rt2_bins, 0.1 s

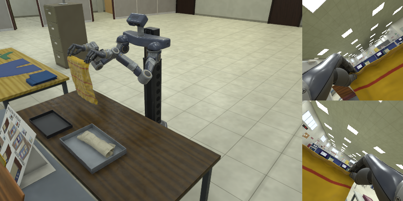R 692 -103 442, 85 7 -53, 53 1 85, 0, tips 15 50 122, 23 53 127, 3 51 127, -12 47 122, -27 49 109. L 691 111 442, 84 -7 -53, -53 0 -85, 0, tips 15 -41 124, 22 -50 126, 3 -47 125, -12 -47 122, -27 -49 109. Base. Camera 1538 1562 990, -63 -61 -48, -69 73 -1

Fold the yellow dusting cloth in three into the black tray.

0 128 128 128 128 128 128 255 128 128 128 128 128 128 128 128 128 128 128 128 128 128 128 128 128 128 128 128 128 255 128 128 128 128 128 128 128 128 128 128 128 128 128 128 128 144 128 128
